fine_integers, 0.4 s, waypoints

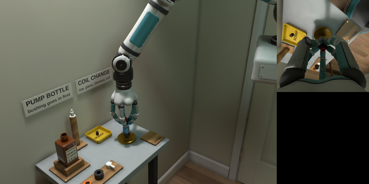R 604 222 93, 0 0 -100, -78 63 0, 21, tips 0 -18 146, 19 -6 146, 11 15 146, -11 15 147, -18 -6 146. Camera 169 1004 641, 39 -82 -43, -91 -42 -3
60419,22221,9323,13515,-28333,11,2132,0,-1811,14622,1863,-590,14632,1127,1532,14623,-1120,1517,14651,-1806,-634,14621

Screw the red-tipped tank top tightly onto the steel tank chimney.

60426,22211,9329,23575,-20770,46,657,0,-966,14162,569,-145,13938,383,527,13967,-327,622,14097,-618,-378,14018
